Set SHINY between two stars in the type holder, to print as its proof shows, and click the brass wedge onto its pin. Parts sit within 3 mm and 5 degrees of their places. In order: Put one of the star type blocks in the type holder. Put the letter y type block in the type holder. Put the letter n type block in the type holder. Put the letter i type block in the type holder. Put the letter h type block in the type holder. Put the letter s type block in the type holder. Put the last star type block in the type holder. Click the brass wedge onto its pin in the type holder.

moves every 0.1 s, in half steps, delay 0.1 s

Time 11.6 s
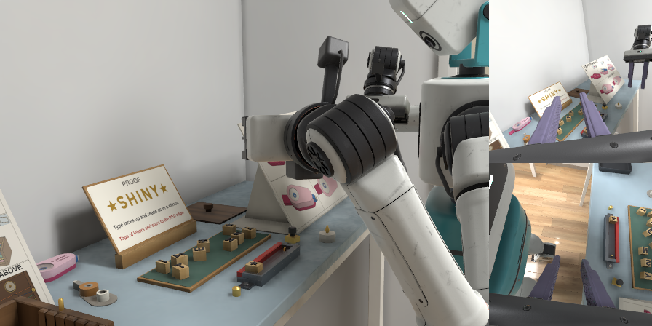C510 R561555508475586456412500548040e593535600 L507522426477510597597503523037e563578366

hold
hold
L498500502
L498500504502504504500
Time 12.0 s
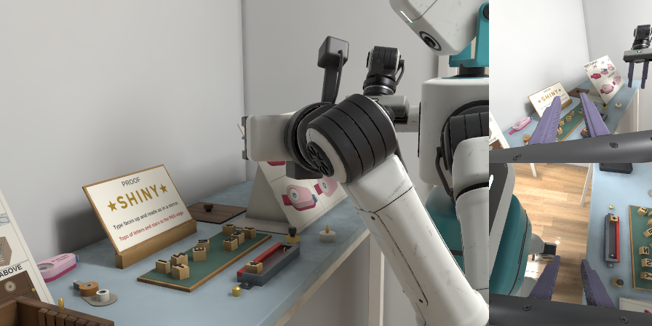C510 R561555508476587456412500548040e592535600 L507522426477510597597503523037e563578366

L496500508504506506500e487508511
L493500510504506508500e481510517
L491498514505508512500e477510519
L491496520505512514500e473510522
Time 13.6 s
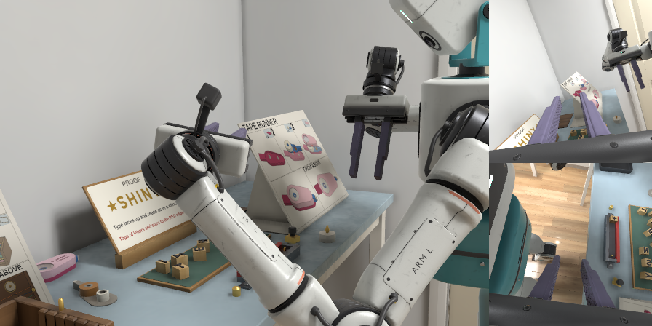C510 R561555508476587456412500548040e592535600 L493526470523498597596518478037e531581396

L503536624479520491500
L513540625474520494500
L523544624472518498500
L529550618470516500500e465464556
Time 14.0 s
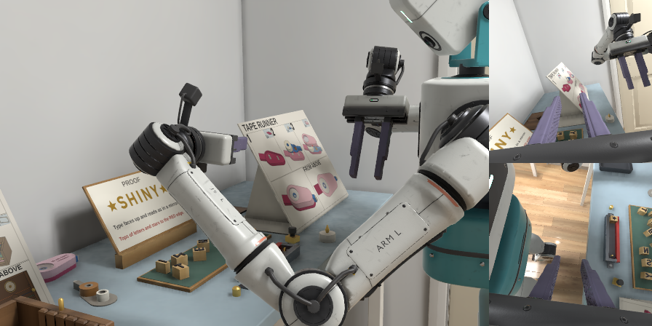C510 R561555508476587456412500548040e592535600 L495534497540512591591508459037e521575409

L532554608468514504500e467458550
L530558596465512508500e469454550
L529562586465512512500e473454549
L526564574465510514500e475452547
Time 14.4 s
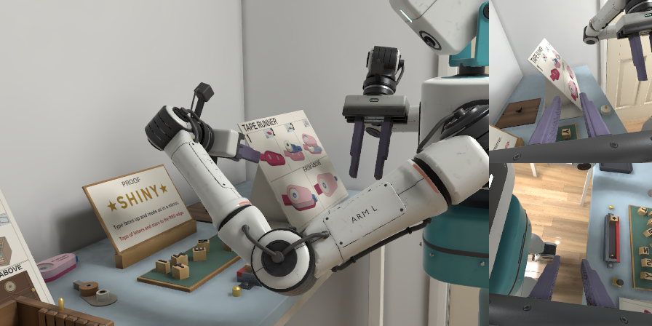C510 R561555508476587456412500548040e592535600 L502546520549535579585500447037e513566422

L520564561465506516500e479452543
L515564549465504518500e484452537
L508562537469502520500e488458535
L498556526471502520500e490458531
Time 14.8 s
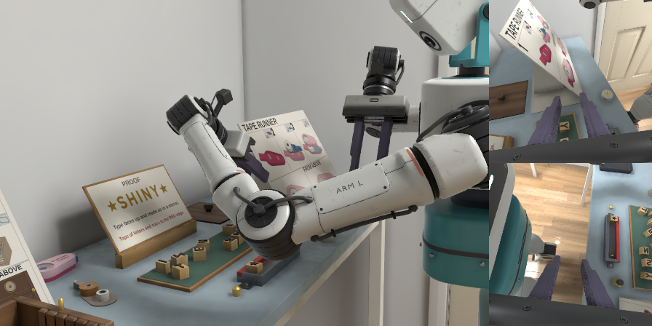C510 R561555508476587456412500548040e592535600 L506560533548561564582496442037e509555432

L493550520473500520500e492460528
L487544513475500521500e495460524
L486538507479500519500e497468520
L484530503483498517500e497474516
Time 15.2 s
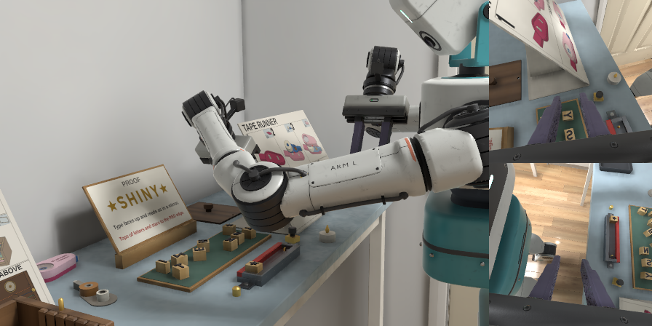C510 R561555508476587456412500548040e592535600 L504571537537579549582497442037e507546439

L486524501485498513500e499478512
L486518499487498511500e499480510
L488514497491500510500
L494506498496500506500
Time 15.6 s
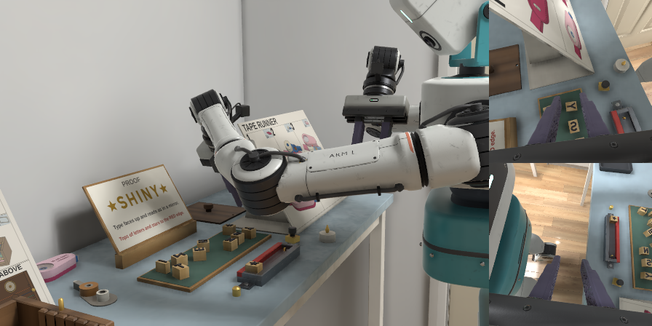C510 R561555508476587456412500548040e592535600 L501576537529587541582500443037e507541442

L498502500
hold
hold
L500512500
L502526500
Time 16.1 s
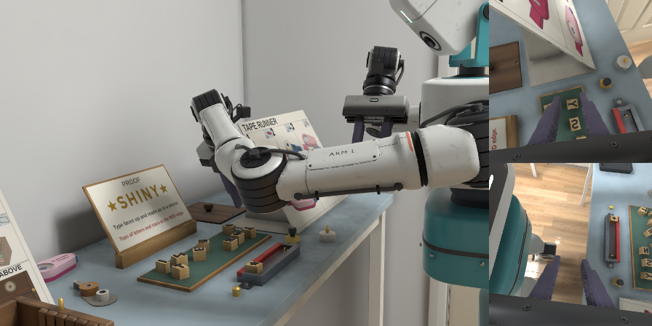C510 R561555508476587456412500548040e592535600 L501576537527588540582500443037e507541443

L500538500
L500540500
L500540500
L500536500
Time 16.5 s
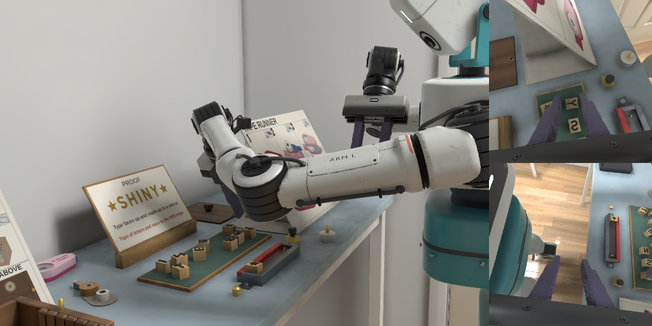C510 R561555508476587456412500548040e592535600 L501584537527587540582500443037e507544442

L500528500
L500520498
L498510500
hold
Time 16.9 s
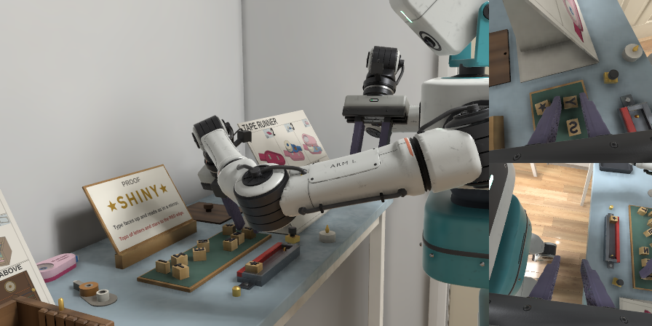C510 R561555508476587456412500548040e592535600 L501590537528587540582500443037e508547441

L500500500
hold
L500500500500500500464
hold
hold
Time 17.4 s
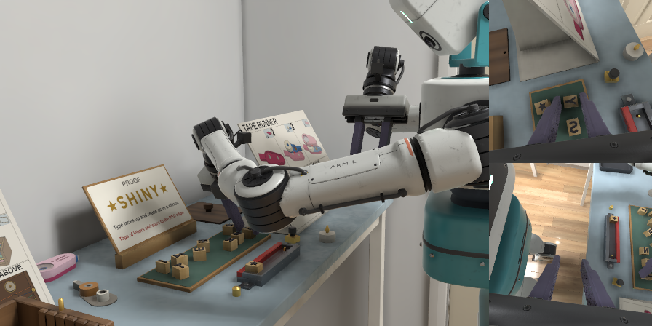C510 R561555508476587456412500548040e592535600 L501590537527587540582500443037e508548441

hold
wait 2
L500496500
L500480500
L500460498498496498500
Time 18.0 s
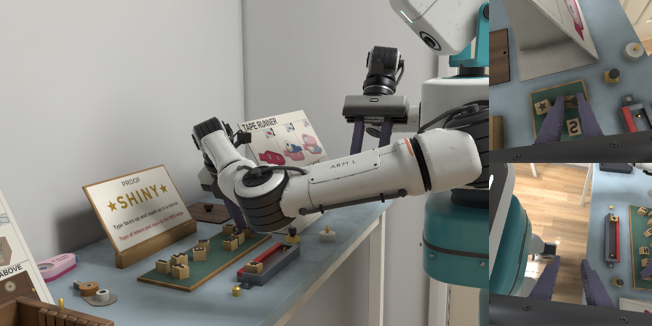C510 R561555508476587456412500548040e592535600 L501590537527587540582500443025e508547441

L501448488486478493500
L503448476475456491500
L504466466467442488500
L502488462465434488500
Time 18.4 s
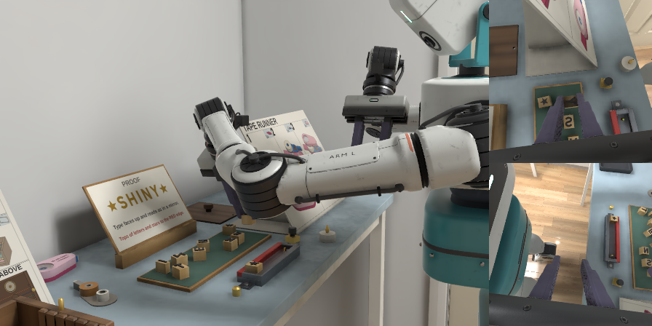C510 R561555508476587456412500548040e592535600 L501580534524590536591492459025e506541441

L502498462465430490500
L502500462464428494500
L502500462466426496500
L504500462470426498500
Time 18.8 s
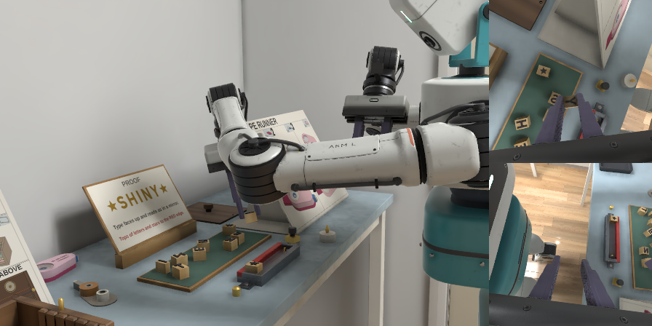C510 R561555508476587456412500548040e592535600 L501579526516596522597481514025e506536441

L504500462472426502500e496468496
L504500462472424504500e496454494
L502500462474424506500e496458498
L502500462477424511500e500454498
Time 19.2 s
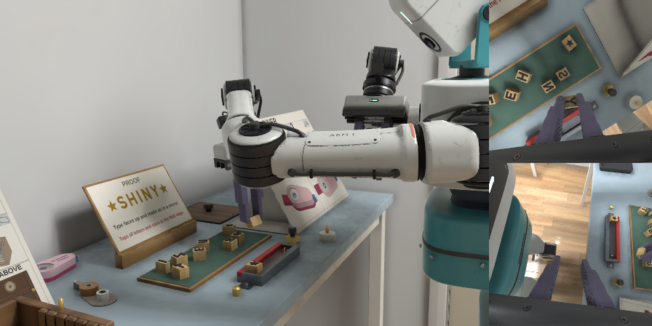C510 R561555508476587456412500548040e592535600 L502579517506600506574491567025e505529441

L504500462479424515500e502450502
L502500462481424517500e504450502
L502500462483424519500e506456504
L504500462483424521500e509456511
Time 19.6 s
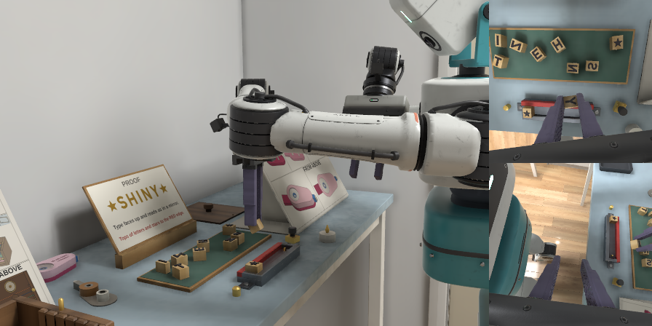C510 R561555508476587456412500548040e592535600 L503579509496600491525510596025e505519440

L504500462485424523500e511454511
L504500462488426527500e513452513
L502500460490428531500e511464511
L502500460490428533500e515460513
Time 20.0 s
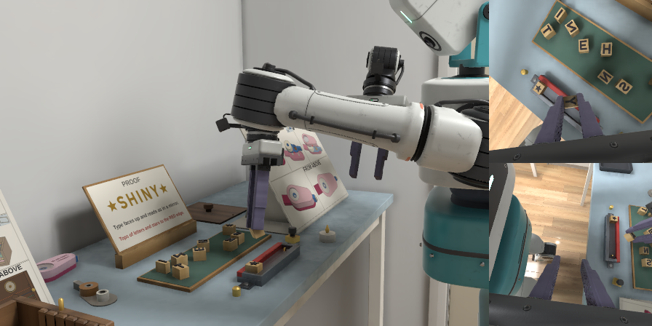C510 R561555508476587456412500548040e592535600 L504579501488596476466519592025e508509442

L505504454492430536500e519452513
L505508450494436538500e519454509
L505512450496450530500e510472499
L503514456499468518500e501488488
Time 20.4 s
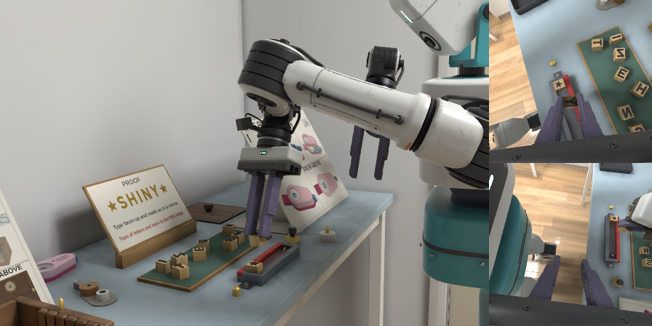C510 R561555508476587456412500548040e592535600 L504580491478590461421507561025e511500444

L502510472500484508500
L501504486
hold
L500500500500500500500
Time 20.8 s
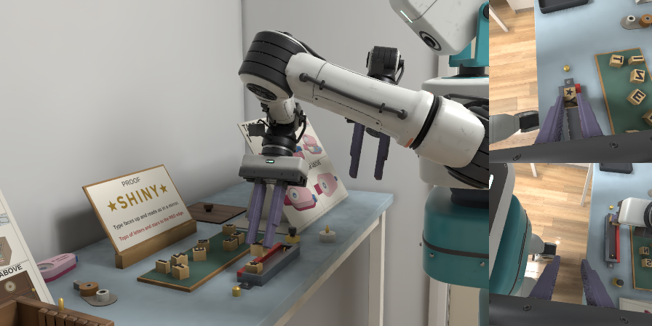C510 R561555508476587456412500548040e592535600 L505582484477587457412500548025e511498442

hold
hold
L500512500
L500524500
L500526500
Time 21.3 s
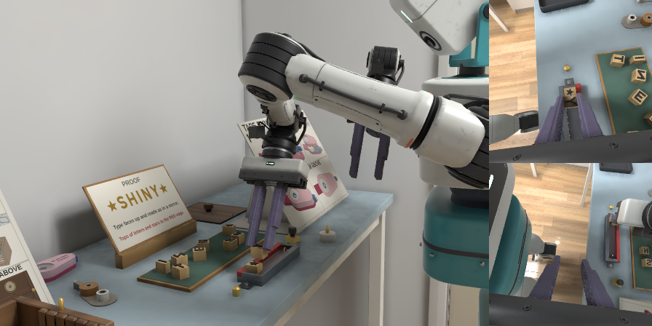C510 R561555508476587456412500548040e592535600 L505584484477587457412500548025e511499443

L500522502
L502518500
L500512500
L498510498
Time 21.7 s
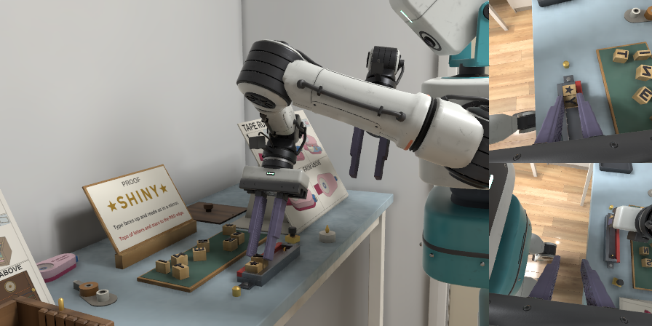C510 R561555508476587456412500548040e592535600 L505588484477587457412500548025e510501444

L498510498
hold
hold
L500502500500498500511
hold
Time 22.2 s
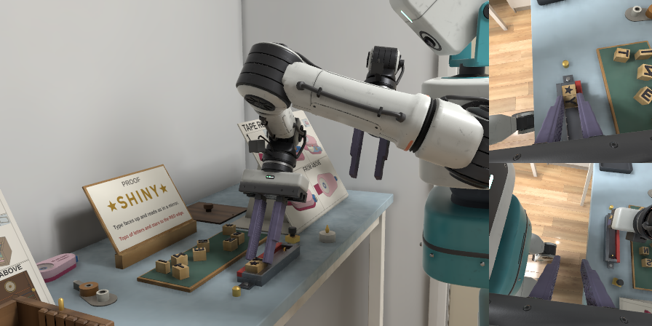C510 R561555508476587456412500548040e592535600 L505590484477587457412500548025e510502444

hold
hold
L500496500
L500482500
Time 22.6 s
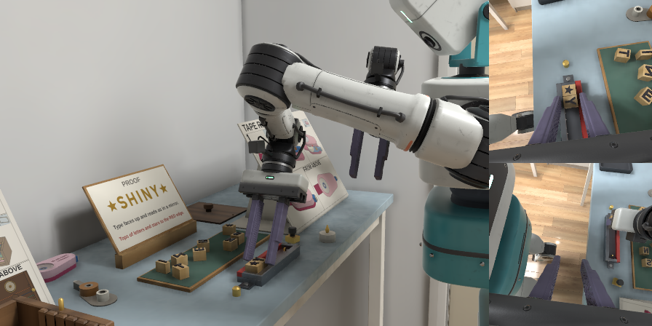C510 R561555508476587456412500548040e592535600 L505590484477587457412500547036e510502444

L500464502502504500500
L493450512504520496500
L487448523507538490500
L482466537509556486500
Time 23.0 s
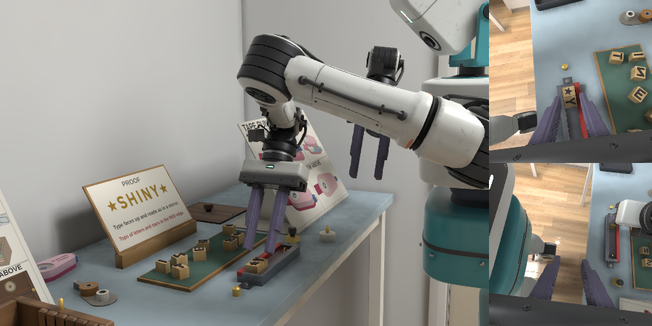C510 R561555508476587456412500548040e592535600 L504583485475588460415500553036e511499441

L479488543509566486500
L477500545509570490500
L477502547508572494500
L477502547508574498500
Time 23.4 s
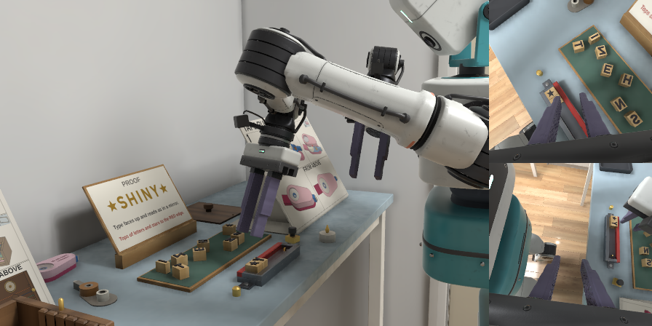C510 R561555508476587456412500548040e592535600 L500579493469593479449502586036e510498435

L477502547508574502500
L477502547506572506500
L477502547503570510500e495506478
L477504549503568514500e497506484
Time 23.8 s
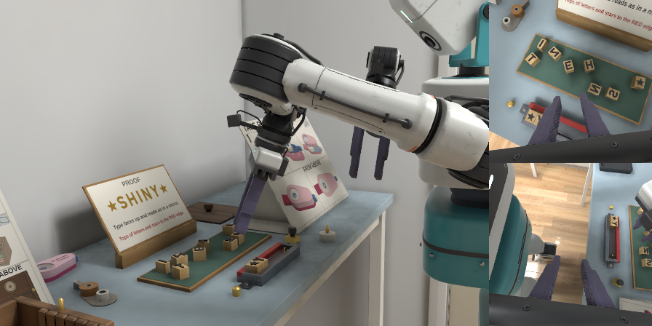C510 R561555508476587456412500548040e592535600 L495579504463593503502498600036e508500429

L477508551503562518500e495512488
L479514545501546514500e494516500
L484516535502528508500e496514506
L489510521502512504500
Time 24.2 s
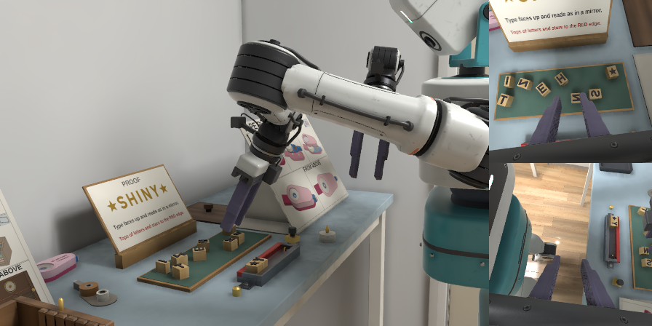C510 R561555508476587456412500548040e592535600 L490581514459588522546500589036e507503428

L496504508
L498502502
hold
L500500500
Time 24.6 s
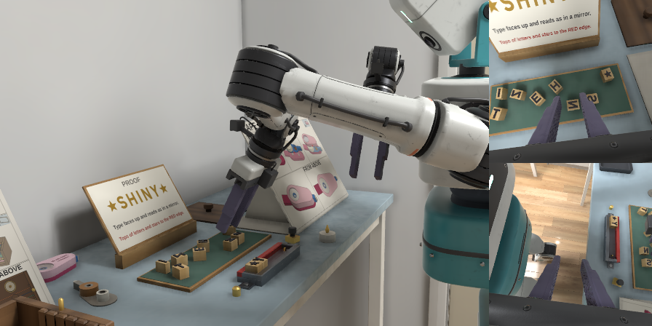C510 R561555508476587456412500548040e592535600 L489582517458588524550500586036e506504429

hold
L500500500
L500510500
L502522500
L502528500
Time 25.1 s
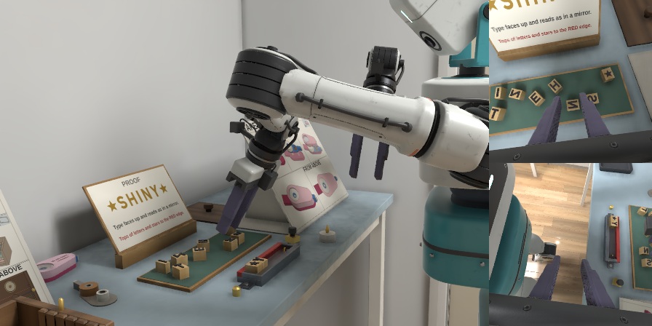C510 R561555508476587456412500548040e592535600 L489584517458588524550500586036e506504429

L502528500
L500524500
L500518500
hold
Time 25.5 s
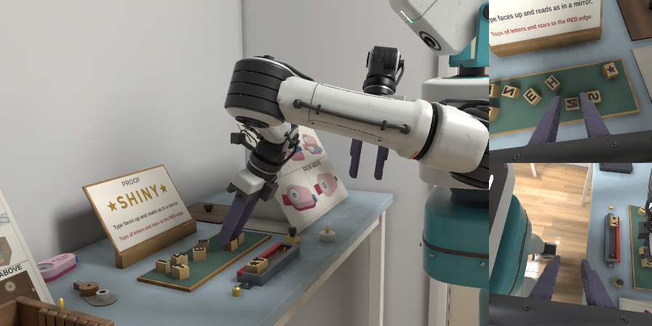C510 R561555508476587456412500548040e592535600 L489590517458588524550500586036e506507430

hold
L500500500
hold
L500500500500500502464
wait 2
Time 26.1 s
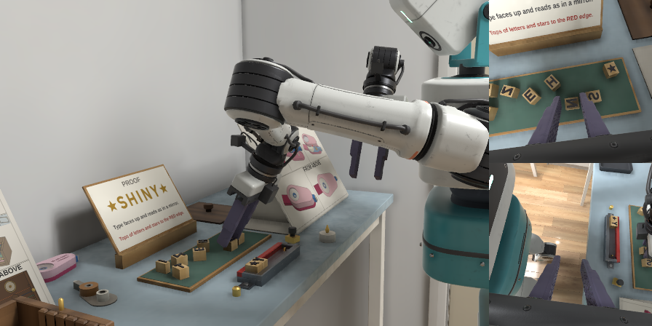C510 R561555508476587456412500548040e592535600 L489590517458587524550500587036e505508430

hold
hold
hold
L500498500
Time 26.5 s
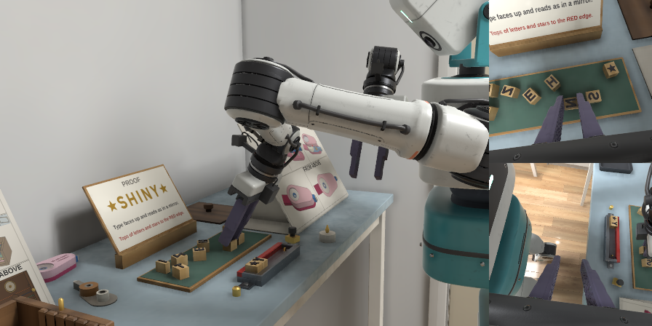C510 R561555508476587456412500548040e592535600 L489590517458587524550500586025e505508430

L500480500
L502460498498504498500
L511448487492524496500
L518448473488548491500
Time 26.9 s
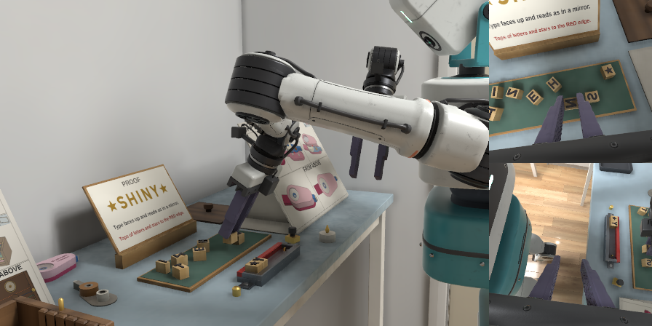C510 R561555508476587456412500548040e592535600 L489584517459588525553501584025e506506429

L526468463487564489500
L528488460487574489500e500508430
L530500460491580489500e500522430
L530502460497580490500e502530432
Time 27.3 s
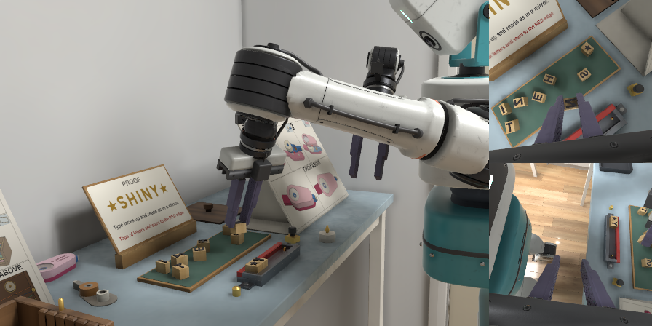C510 R561555508476587456412500548040e593535600 L495578509480593532588503548025e506504415

R500500500 L532502460502580492500e504536434
L533502458508580494500e506542438
L533506456512580497500e510542438
L533508456516574499500
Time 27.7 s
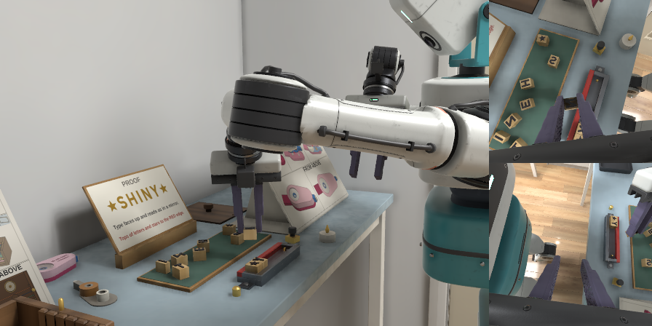C510 R561555508476587456412500548040e593535600 L502579500506592539599497490025e507512400

L530512460514558499500
L526516463510540499500
L517514477506520500500
L509508490502506500500
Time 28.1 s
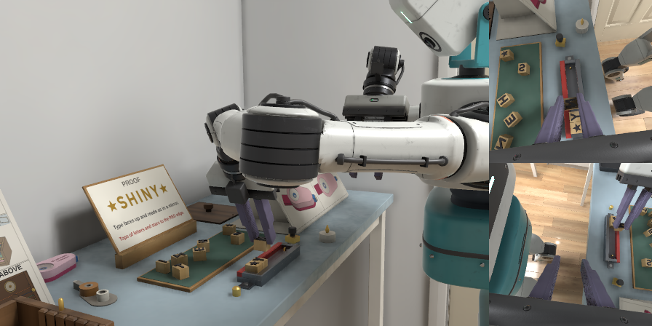C510 R561555508476587456412500548040e592535600 L508582491523588543588500453025e510520390

hold
hold
hold
L500512500
L498524500500502500500
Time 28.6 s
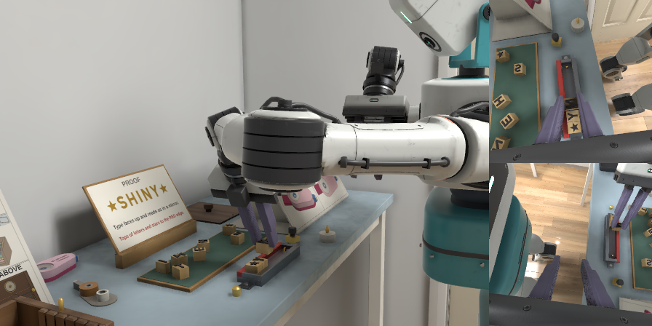C510 R561555508476587456412500548040e592535600 L509582491523587543588500452025e510521389

L500526500
L500520500
L500516500
L500512500
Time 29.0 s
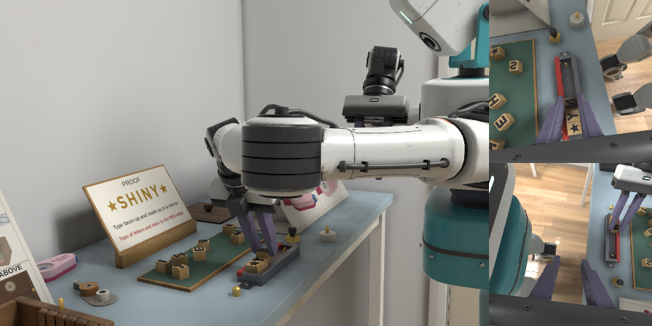C510 R561555508476587456412500548040e592535600 L509587490524587542587500451025e510523389

L498510498
L496508496
L496504496
hold
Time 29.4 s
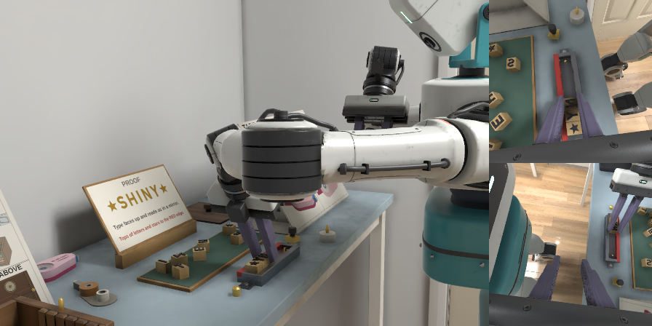C510 R561555508476587456412500548040e592535600 L508589490524587542587500451025e510524389

hold
hold
L498502500498500500511
hold
hold
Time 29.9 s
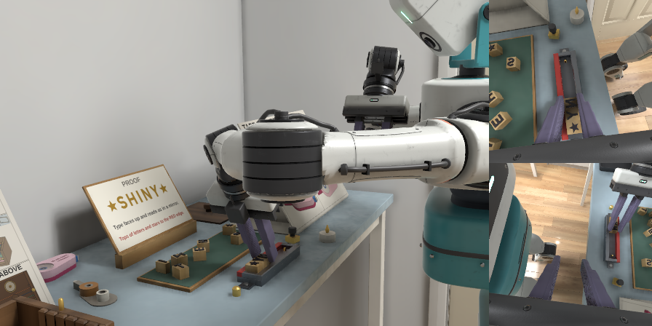C510 R561555508476587456412500548040e592535600 L508589490524587542587499451025e510524389

hold
L502500500
hold
L500490500
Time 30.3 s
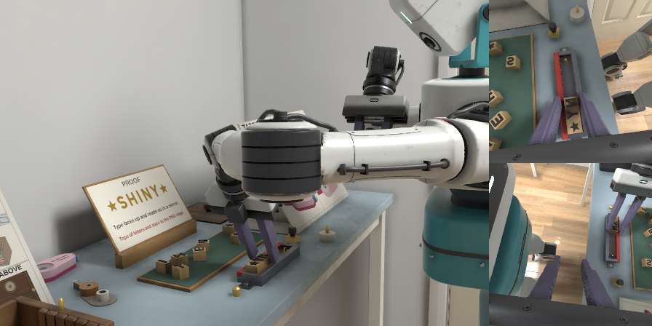C510 R561555508476587456412500548040e592535600 L508590490524588542587499452036e510524389

L500472500
L486456501
L460446500502502500500
L430456500502506498500
